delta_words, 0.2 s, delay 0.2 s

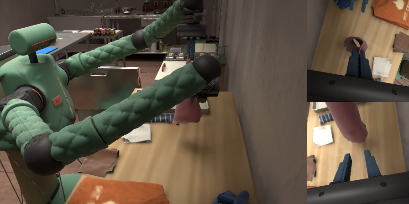R 141 408 801, 2 77 64, 100 1 -3, 28. L 134 293 947, -4 93 -37, -99 -1 10, 2. Base. Camera 746, -2 46 89, 100 4 0

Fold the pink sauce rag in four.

R right 10 down 58 near 26 tipaway 5 ccw 3 open 3 L up 2 near 2 tipaway 4 tipright 1 close 1 B500500500
